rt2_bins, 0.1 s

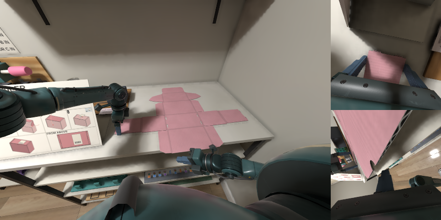R 314 -146 787, 53 63 -57, -36 -43 -82, 0. L 556 105 835, 2 18 -98, 99 -14 0, 102. Base. Head -15 41. Camera 110 -22 1291, 72 -20 -66, -27 -96 0

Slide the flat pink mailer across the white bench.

0 133 128 126 128 128 128 255 128 128 128 128 128 128 52 128 128 128 128 128
